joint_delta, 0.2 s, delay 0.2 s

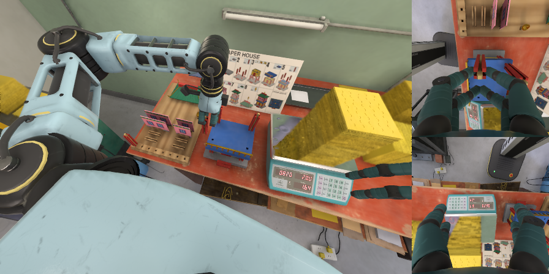R joints 150 82 -120 136 -63 105 133, 302 -282 1195, 0 0 -100, -21 98 0, 112, tips 19 -66 131, 19 66 131, -19 66 131, -19 -66 131. L joints 95 49 -91 122 -86 91 82, 389 141 1081, 0 1 -100, 99 15 0, 13, tips 19 14 130, 19 -15 131, -19 -6 127, -19 5 127. Torso joints 791. Base. Head 25 60. Camera 114 28 1474, 45 21 -87, 43 -91 0

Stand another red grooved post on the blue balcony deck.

R500502500501500500500500t500500500i500500500m500500500r500500500 L510253514341515502589487t500485493i500525488m500513493r500487493 T501 B500500500
